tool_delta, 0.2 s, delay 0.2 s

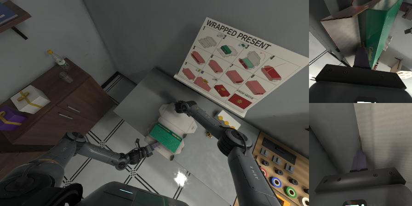R 221 872 335, 20 89 41, -51 46 -73, 0. L 21 876 18, 74 56 37, 50 -83 25, 0. Base. Camera 891, 0 92 38, 100 0 0

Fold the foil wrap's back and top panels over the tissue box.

R494491451492477501501 L501495503502500500500 B500500500
